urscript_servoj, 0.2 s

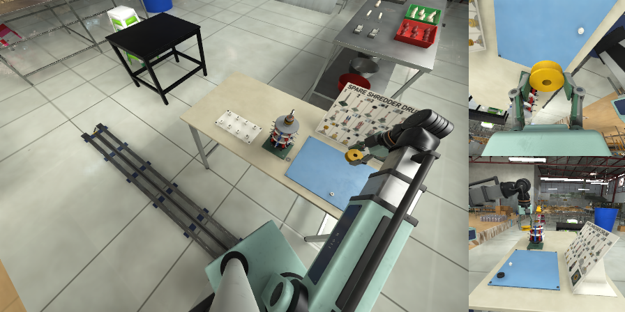R joints -19 104 65 65 13 -104 -113, 572 236 225, -7 21 -97, -70 -71 -10, 57. Torso joints 668. Base. Camera -10 226 783, 26 42 -87, 85 -53 0
servoj([-0.3361, 1.8216, 0.065, 0.065, 0.2333, -1.8150, -1.9757])
rq_move(103)
set_torso([0.668])
set_base([0.000, 0.000, 0.0000])

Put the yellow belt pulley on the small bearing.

servoj([-0.4434, 1.8685, 0.078, 0.078, 0.2474, -1.8536, -1.8711])
rq_move(129)
set_base([0.000, 0.000, 0.0001])
